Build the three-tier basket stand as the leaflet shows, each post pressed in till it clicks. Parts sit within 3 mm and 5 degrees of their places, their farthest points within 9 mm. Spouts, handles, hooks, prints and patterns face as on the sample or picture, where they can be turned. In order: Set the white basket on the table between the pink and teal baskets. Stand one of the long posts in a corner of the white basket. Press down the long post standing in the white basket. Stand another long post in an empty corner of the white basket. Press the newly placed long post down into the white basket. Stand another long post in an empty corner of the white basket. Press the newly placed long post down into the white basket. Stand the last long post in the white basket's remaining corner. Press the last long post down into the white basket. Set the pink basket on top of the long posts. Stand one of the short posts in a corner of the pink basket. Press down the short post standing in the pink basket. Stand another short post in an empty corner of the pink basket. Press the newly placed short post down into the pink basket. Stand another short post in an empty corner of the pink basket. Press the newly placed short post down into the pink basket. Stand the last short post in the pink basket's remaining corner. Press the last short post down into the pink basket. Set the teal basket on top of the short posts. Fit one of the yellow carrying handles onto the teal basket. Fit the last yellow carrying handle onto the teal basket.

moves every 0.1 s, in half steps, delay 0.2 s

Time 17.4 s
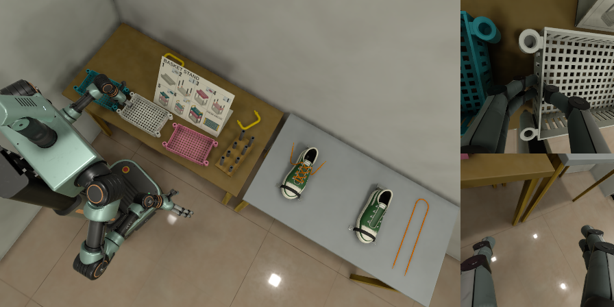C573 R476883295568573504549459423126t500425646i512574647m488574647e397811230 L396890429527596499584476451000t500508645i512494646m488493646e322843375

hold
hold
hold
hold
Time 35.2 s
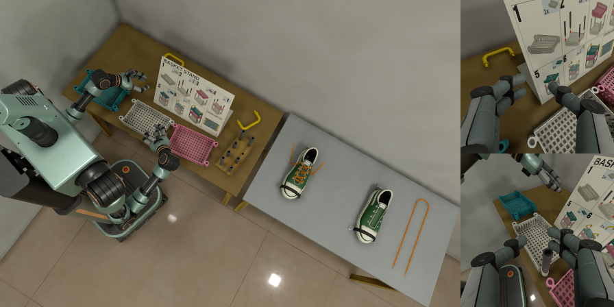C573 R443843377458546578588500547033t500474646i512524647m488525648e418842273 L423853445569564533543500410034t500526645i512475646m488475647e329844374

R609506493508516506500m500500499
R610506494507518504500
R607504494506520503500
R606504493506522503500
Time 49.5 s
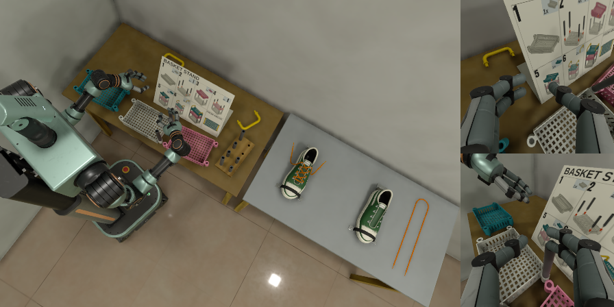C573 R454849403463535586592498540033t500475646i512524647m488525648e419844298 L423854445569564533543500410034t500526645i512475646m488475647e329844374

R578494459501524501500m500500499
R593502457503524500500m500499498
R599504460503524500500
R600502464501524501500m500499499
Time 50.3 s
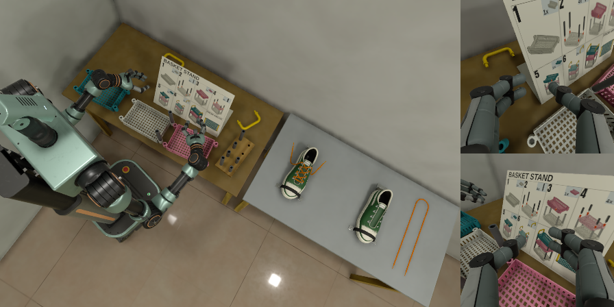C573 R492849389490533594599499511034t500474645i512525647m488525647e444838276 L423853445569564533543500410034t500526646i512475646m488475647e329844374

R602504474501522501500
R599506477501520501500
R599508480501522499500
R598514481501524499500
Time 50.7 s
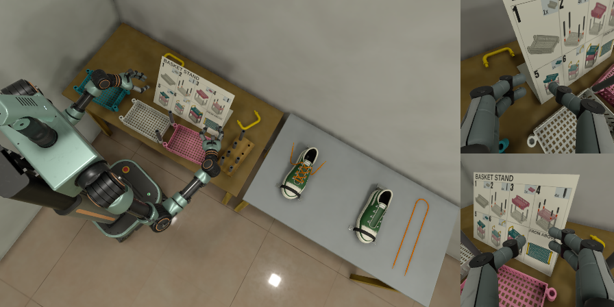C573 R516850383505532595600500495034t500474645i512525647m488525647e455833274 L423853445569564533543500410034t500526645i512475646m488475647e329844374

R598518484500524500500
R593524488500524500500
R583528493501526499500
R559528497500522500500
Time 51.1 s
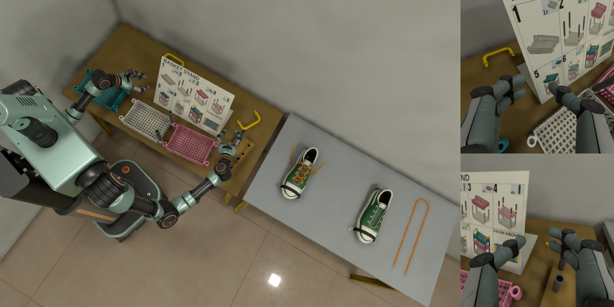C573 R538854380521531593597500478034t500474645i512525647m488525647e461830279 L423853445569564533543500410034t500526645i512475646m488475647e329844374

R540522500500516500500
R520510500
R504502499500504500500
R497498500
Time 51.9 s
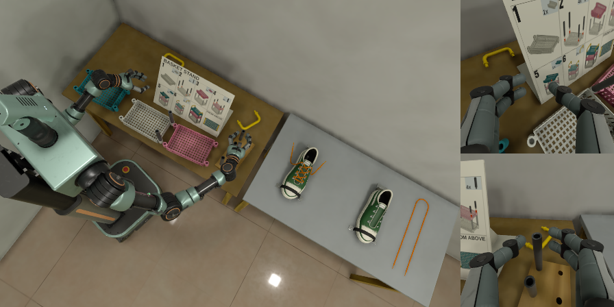C573 R549859379533531589594500465034t500474645i512525647m488525647e463829285 L423853445569564533543500410034t500526645i512475646m488475647e329844374

R503522520
R504524518
R503522517
R501518513
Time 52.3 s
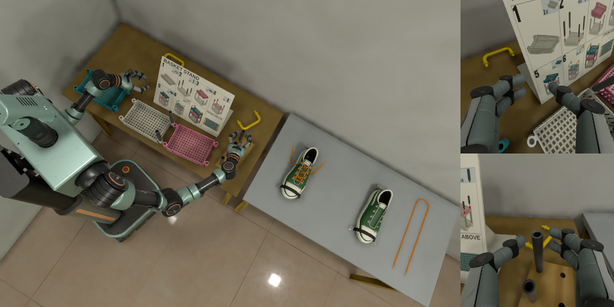C573 R550864383533531589594500466034t500474645i512525647m488525647e464829291 L423853445569564533543500410034t500526645i512475646m488475647e329844374

R500508508
hold
hold
Rt500504500i500495499m500496500
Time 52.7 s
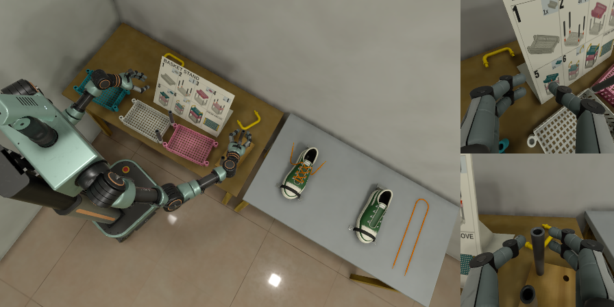C573 R550867385533531589594500466034t500474645i512525647m488525647e465829295 L423853445569564533543500410034t500526645i512475646m488475647e329844374

Rt500505500i500494499m500495500
R499498499i500494500m500495500
Rt500505500i500495500m500495500
Rt500505500i500496500m500495500
Rt500505500i500495500m500495500
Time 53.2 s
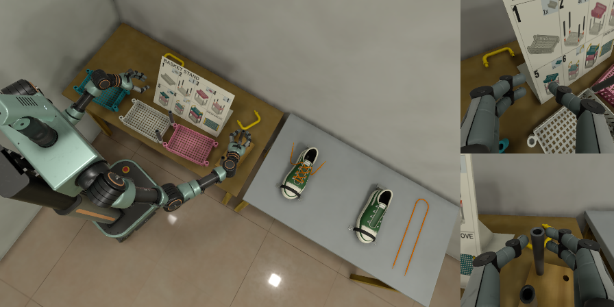C573 R551867385533531589594500466023t500479645i512519647m488520647e465829295 L423853445569564533543500410034t500526645i512475646m488475647e329844374

Rt500505500i500495500m500495500
Rt500499500i500498500m500499500
Rt500511496i500492497m500492497
Rt500523489i500484493m500483493
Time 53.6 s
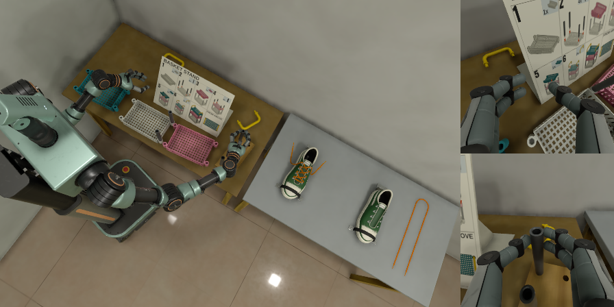C573 R551867385533531589594500466017t500482646i512516647m488516647e465829294 L423853445569564533543500410034t500526645i512475646m488475647e329844374

Rt500531483i500477489m500477489
Rm500477489
Ri500476489m500475489
hold
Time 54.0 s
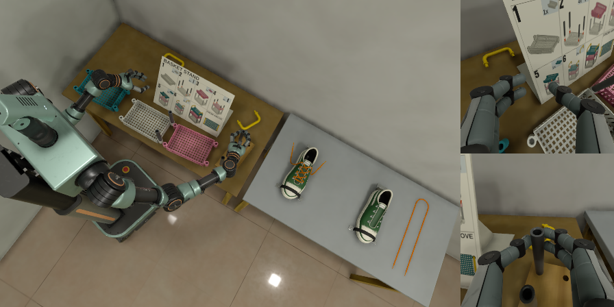C573 R551867385533531589594500465013t500485645i512515646m488516646e465829294 L423853445569564533543500410034t500526645i512475646m488475647e329844374

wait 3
R497496500
hold
R497496500
hold
hold
R497474500
R497452500
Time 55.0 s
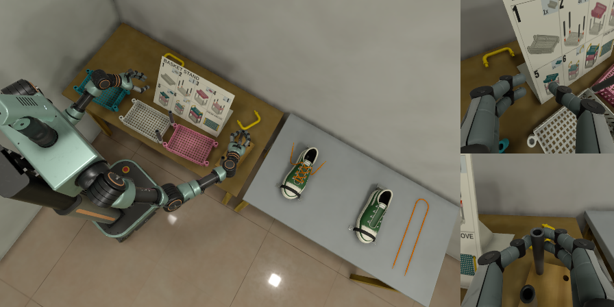C573 R550867385533531589594500465013t500485645i512514646m488516646e464829294 L423853445569564533543500410034t500526645i512475646m488475647e329844374

R493438501
R486432503500498500500
R476416507500496500500
R467404510500494500500
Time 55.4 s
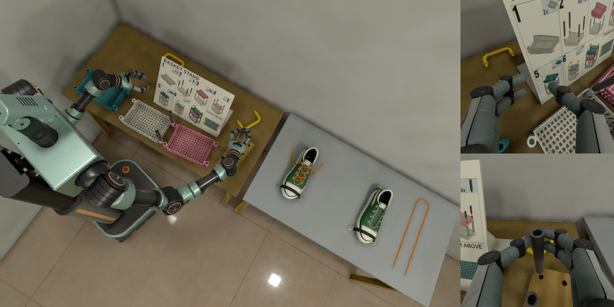C573 R549855386532531589594500466013t500485645i512514646m488515646e464829290 L423853445569564533543500410034t500526645i512475646m488475647e329844374

R463396511500494500500
R460396511499496501500
R460396511499496501500
R462394513499494501500
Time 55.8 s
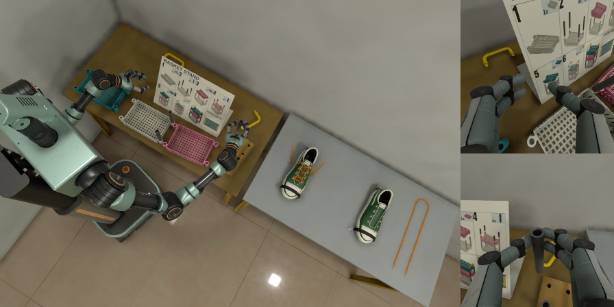C573 R542834388529532590595500469013t500485645i512514646m488515646e465828284 L423853445569564533543500410034t500526645i512475646m488475647e329844374

R466402511499494501500
R467406510499494499500
R472426509
R480446506500498500500
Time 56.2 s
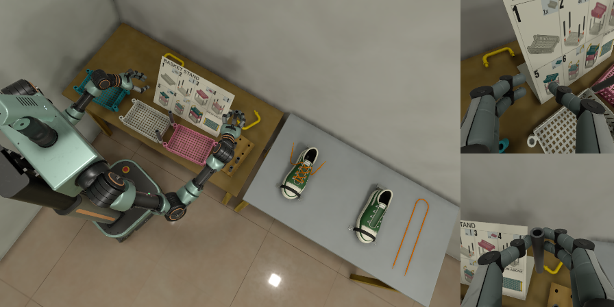C573 R534813391526534591596500473013t500485645i512514646m488515646e469825285 L423853445569564533543500410034t500526645i512475646m488475647e329844374

R489472503
hold
hold
hold
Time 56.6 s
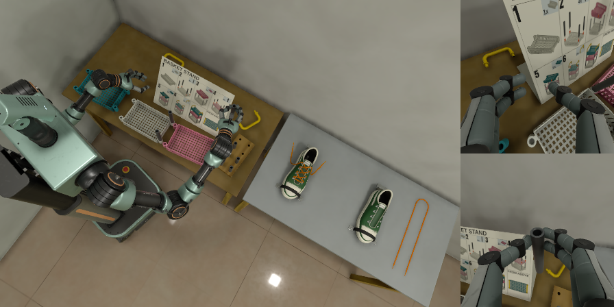C573 R532806392525534591596500474013t500485645i512514646m488515646e471823286 L423853445569564533543500410034t500526646i512475646m488475647e329844374

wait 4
B497501502
B488505508
R494498497 B476510517
R487492496 B464515525
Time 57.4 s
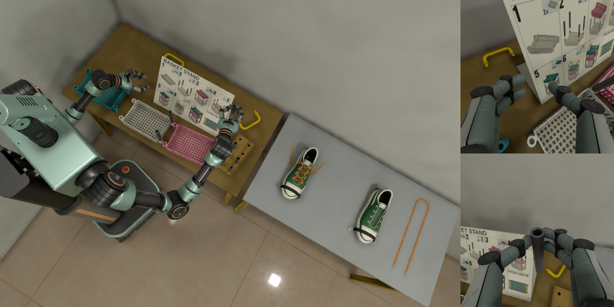C573 R531807393524534591597500475013t500485645i512514646m488516646e469823286 L421854445569565533544500410034t500526645i512475646m488475647e326844372

B455519531
B448522535
B444523538
B444523539
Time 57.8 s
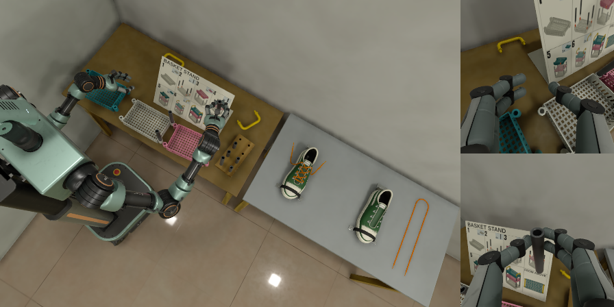C573 R507806398517534593598500482013t500485645i512514646m488516646e453823287 L394853442566564539550500414034t500526645i512475646m488475647e303844361

B447522537
B452520534
B460516528
B470512521
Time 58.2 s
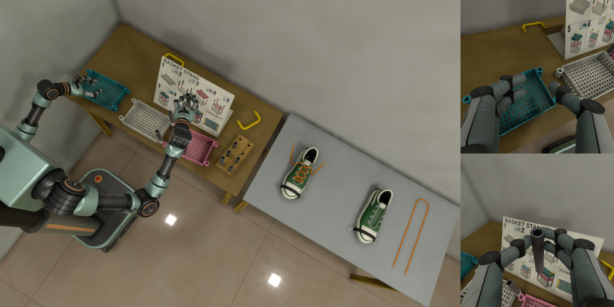C573 R469805404505534594600500495013t500485645i512514646m488515646e433823288 L352853433561564547561500421034t500526645i512475646m488475647e276844344

Rt500527485i500476488m500475488 B482507512
hold
hold
hold
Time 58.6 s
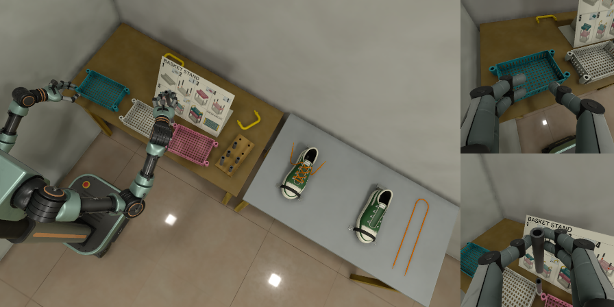C573 R457805404501534594600499499013t500485645i512514646m488515646e425823287 L338853428559564549564500423034t500526645i512475646m488475647e266844336

hold
hold
hold
hold
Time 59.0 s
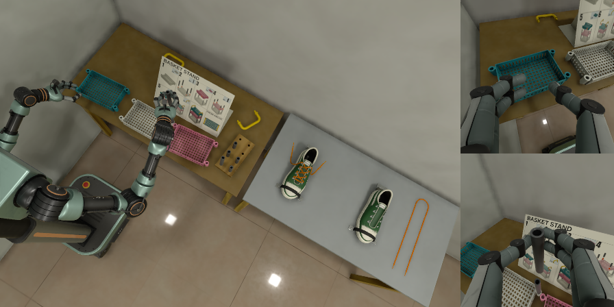C573 R459806405501534594600500499013t500485645i512514646m488515646e426823287 L340853429559564549564500423034t500526645i512475646m488475647e266844336

hold
hold
hold
R481510507500496500500
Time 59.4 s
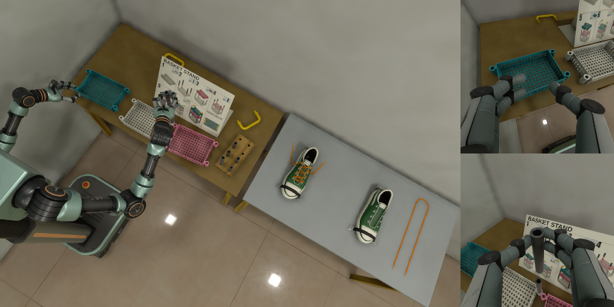C573 R458806405501534594600500499013t500485645i512514646m488515646e426823287 L339853429559564549564500423034t500526645i512475646m488475647e266844336

R461528516500490500500
R445544528500484500500
R435552536499482498500
R428560540499480498500
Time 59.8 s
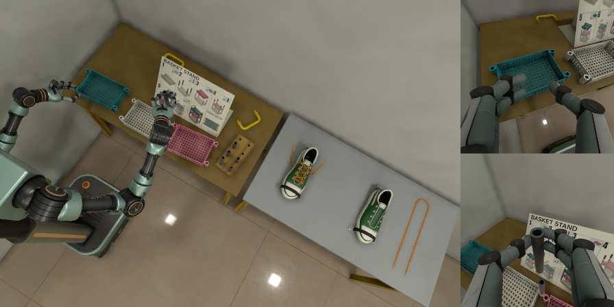C573 R453810407496534594600500504013t500485645i512514646m488515646e421827291 L339853429559564549564500423034t500526645i512475646m488475647e266844336

R426562539498480501500
R426560536498480501500
R426558536499480498500
R426562539499478498500
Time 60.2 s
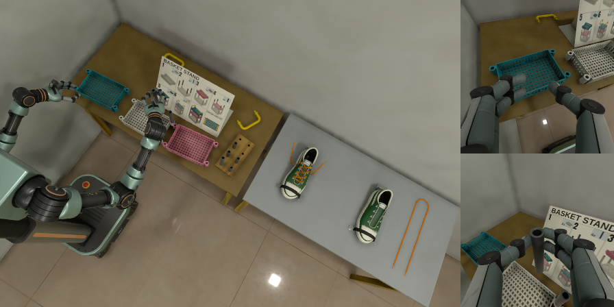C573 R437824416482535592598500519013t500485645i512514646m488515646e408833299 L339853429559564549564500423034t500526645i512475646m488475647e266844336

R428560540498480501500
R427558538498480501500
R427560538499480498500
R432556538499480498500
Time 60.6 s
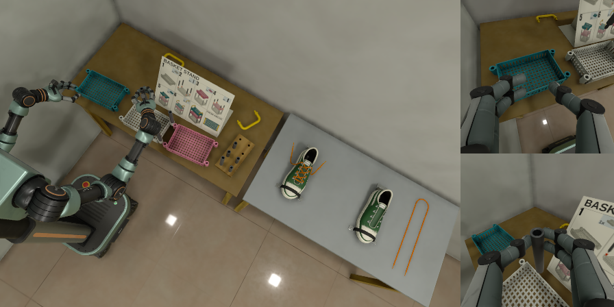C573 R421838425468535588594500534012t500485645i512514646m488515646e398834308 L339853429559564549564500423034t500526645i512475646m488475647e266844336

R436552533500482500500
R451538524500488500500
R467526515498490501500
R483512507
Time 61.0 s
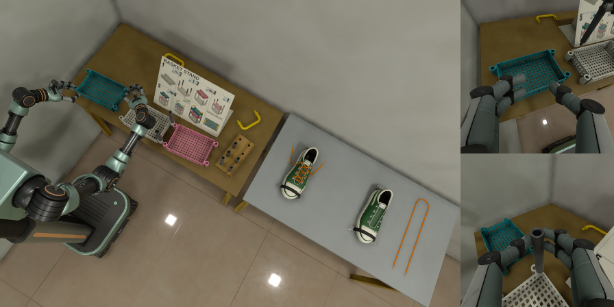C573 R406850433456536582588500547012t500485645i512514646m488515646e392832316 L339853429559564549564500423034t500526645i512475646m488475647e266844336

hold
hold
hold
hold
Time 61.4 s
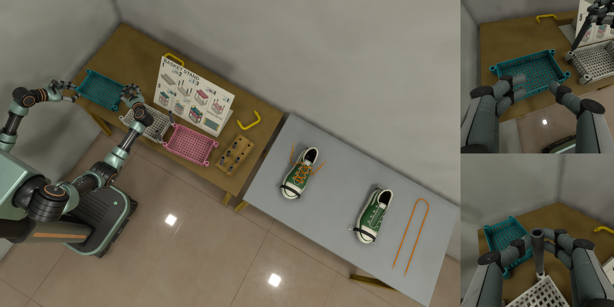C573 R403853435453536581587500550012t500485645i512514646m488515646e391831318 L339853429559564549564500423034t500526645i512475646m488475647e266844336

hold
R502498496
hold
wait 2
R497506502502500499500
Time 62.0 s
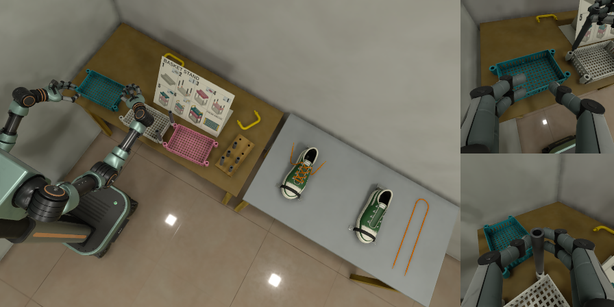C573 R403853435453536581587500550012t500485645i512514646m488515646e392831318 L339853429559564549564500423034t500526645i512475646m488475647e266844336

R496512505
R497512502
R499510498
R499510498
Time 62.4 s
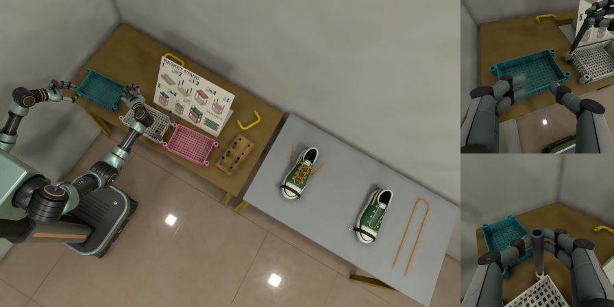C573 R403855436453536581587500550012t500485645i512514646m488515646e391831318 L339853429559564549564500423034t500526645i512475646m488475647e266844336

R501512497
R499514498
R499520498
R498520497
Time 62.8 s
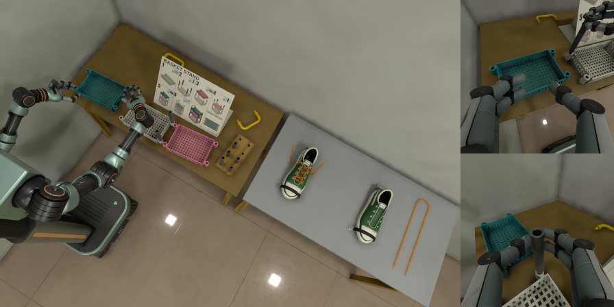C573 R403859435453536581587500550012t500485645i512514646m488515646e392831319 L339853429559564549564500423034t500526645i512475646m488475647e266844336

R500520496
R499522494
hold
hold
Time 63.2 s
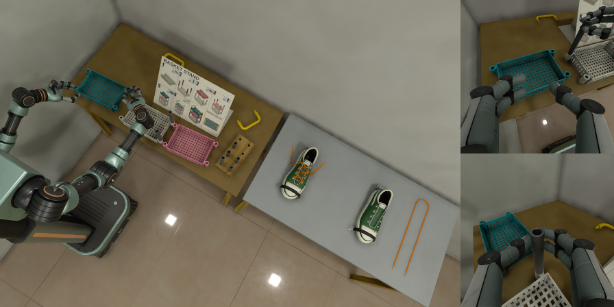C573 R403861435454534582587499550012t500485645i512514646m488515646e392830319 L339853428559564549564500423034t500526645i512475646m488475647e266844336

R498508497
R499498498t500521490i500481491m500480491
R499496498497500499500t500507498i500493498m500493498
Rt500499500i500501500m500501500
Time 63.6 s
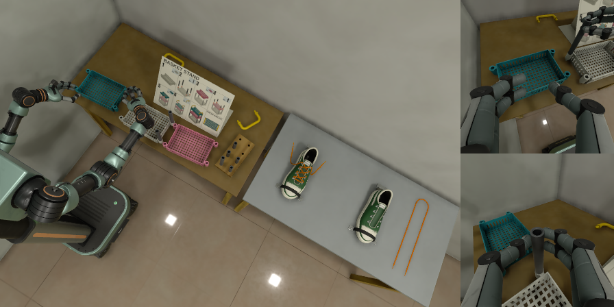C573 R403860436454535581587500550013t500485645i512514646m488515646e392831319 L339853429559564549564500423034t500526645i512475646m488475647e266844336

Rt500498500i500502500m500502500
Rt500498500i500503500m500503500
Rt500497500i500503500m500503500
hold
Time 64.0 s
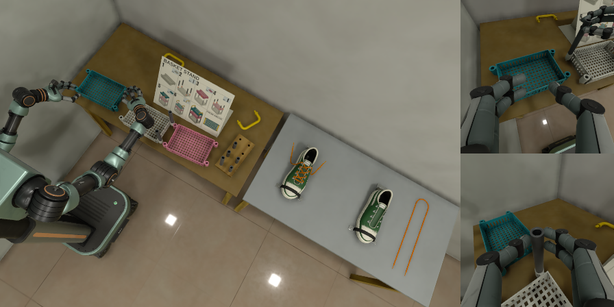C573 R403860435454536581587500550019t500482645i512517647m488518647e392831319 L339853429559564549564500423034t500526645i512475646m488475647e266844336

Ri500503500
Rt500499500m500501500
Rt500499500m500501500
R499494498t500499500
R499476498t500499500
R499456498t500499500
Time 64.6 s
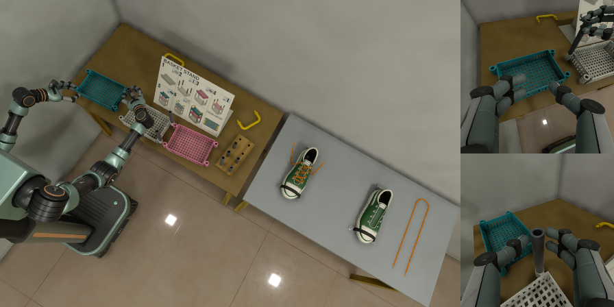C573 R403860435454536581587500550024t500479645i512520647m488521647e391831319 L339853429559564549564500423034t500526645i512475646m488475647e266844336

R495446496
R490448494
R481466491
R474488487
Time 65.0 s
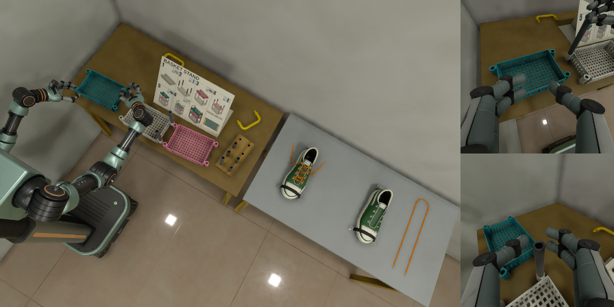C573 R401849435454536581587499550025t500478645i512521647m488521647e390832318 L339853429559564549564500423034t500526645i512475646m488475647e266844336

R482506490
R492516495
R498522497
R500524496
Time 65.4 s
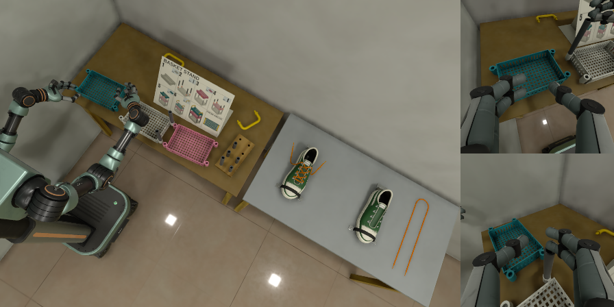C573 R398850433454536581587499550025t500478645i512521647m488521647e387833316 L339853429559564549564500423034t500526645i512475646m488475647e266844336

R499526494
R498538492
R498548492m500501501
R499556491m500501501
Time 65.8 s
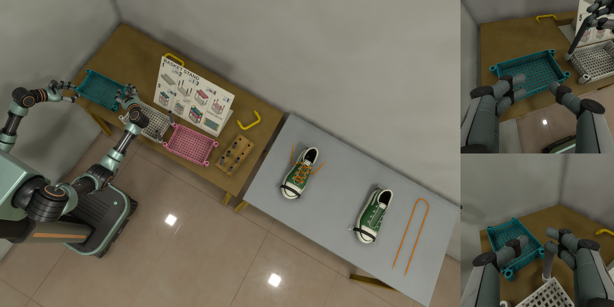C573 R398852433454534582587497550025t500478645i512521647m488520646e387833316 L339853428559564549564500423034t500526645i512475646m488475647e266843336

R499558491
Rm500502501
Rm500502502
R499556491
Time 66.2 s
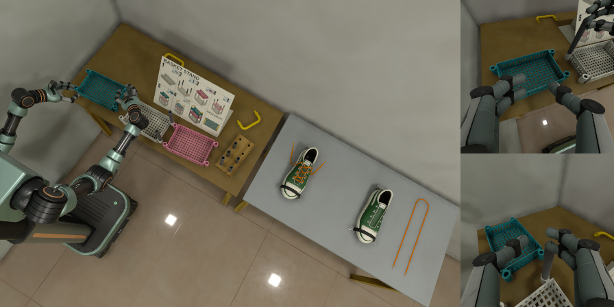C573 R398853433455533583587494549025t500478645i512521647m488521645e387833316 L338853428559564550564500423034t500526645i512475646m488475647e266844336

R499552491
R501534495
R503510498t500496500i500505500m500506502
R506486499
R512464493494504506500m500507502
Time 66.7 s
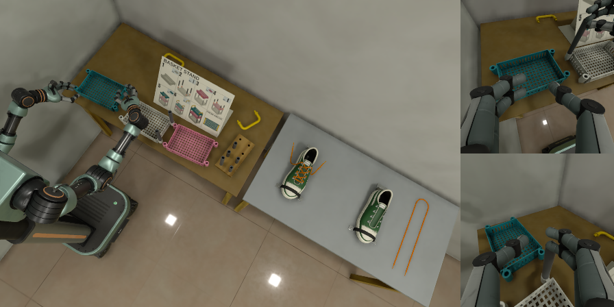C573 R398852433455534582587495550026t500478645i512521647m488521646e387834316 L339853428559564549564500423034t500526645i512475646m488475647e266844336

R533458474499514503500
R556472449501522502500m500500499
R571486435503526501500m500498499
R577494434503528501500m500498499
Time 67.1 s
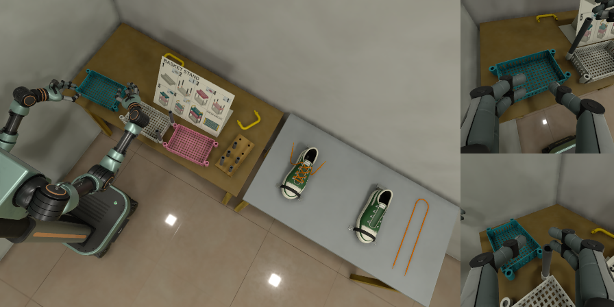C573 R404847430460536584590499543035t500474645i512525647m488528648e389836310 L339853429559564549564500423034t500526645i512475646m488475647e266844336

R581498436501528502500
R581498436503526501500
R579498437503524501500
R578500436503524501500
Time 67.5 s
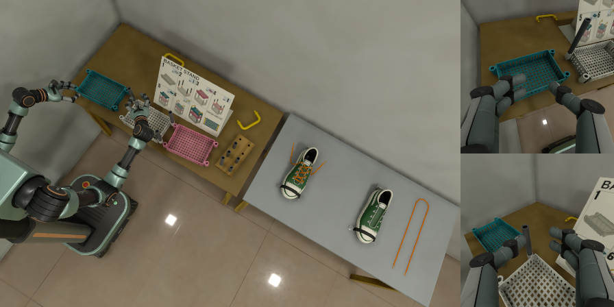C573 R424845414480535592598499522034t500474645i512525647m488526647e396839293 L339853429559564549564500423034t500526645i512475646m488475647e266844336

R581502436502524499500
R581504436502522499500
R582504438502522499500
R582506438501522502500
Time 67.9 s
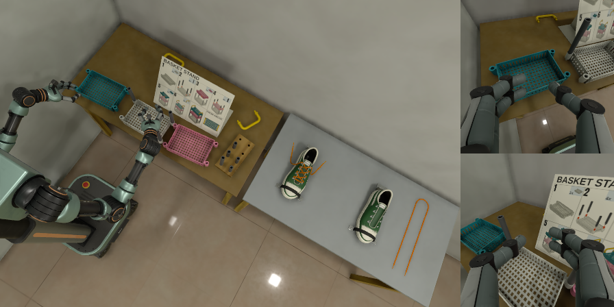C573 R440846402494534594600499506034t500474645i512525647m488526647e406837276 L339853429559564549564500423034t500526645i512475646m488475647e266844336

R582506438501520502500
R581508436502520499500
R580508439502520499500
R582510438502520499500
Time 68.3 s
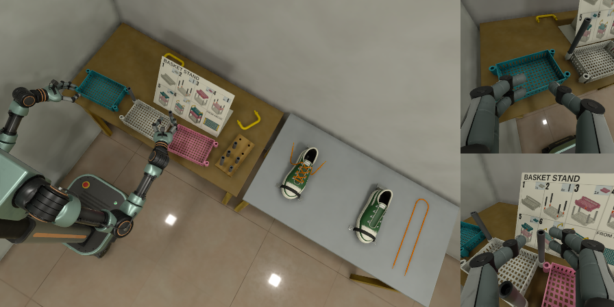C573 R459847388509533594600500491034t500474645i512525647m488526647e416829262 L339853429559564549564500423034t500526645i512475646m488475647e266844336

R580510439502518499500
R580512439500518500500
R580512439500518500500
R583512440502518499500
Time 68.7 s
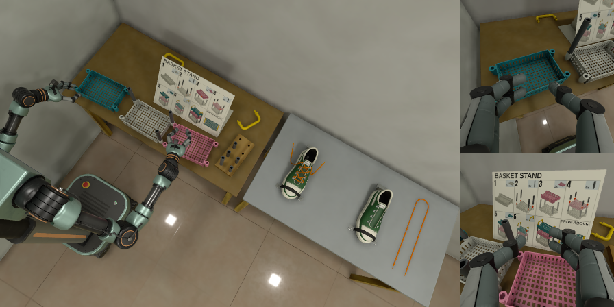C573 R480850373523532592597500475034t500474645i512525647m488526647e423821253 L339853429559564549564500423034t500526645i512475646m488475647e266844336

R579514442502516499500
R580516439502516499500
R582516438500518500500
R579516442500516500500
